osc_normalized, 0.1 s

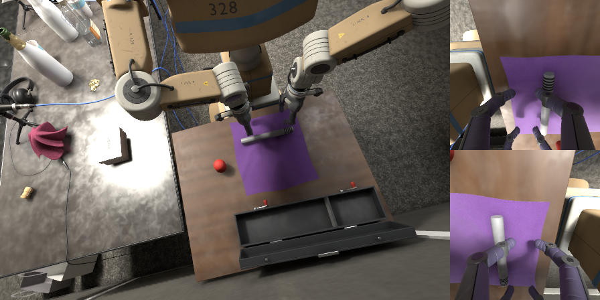R 283 -55 34, 0 15 -99, -100 -1 -1, 31, tips 0 -24 146, 0 23 147. L 285 74 43, 0 -16 -99, 100 0 0, 32, tips 0 25 146, 0 -24 147. Base. Camera 629 -106 797, -33 -6 -94, 20 97 -14

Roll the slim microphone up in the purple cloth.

[-0.005, -0.003, 0.000, -0.011, 0.008, 0.000, 0.50, 0.000, 0.000, 0.000, 0.000, 0.000, 0.000, -0.008, -0.012, -0.006, 0.000, 0.000, 0.000, 0.49, 0.000, 0.000, 0.000, 0.000, 0.000, 0.000, 0.000, 0.000, 0.000]
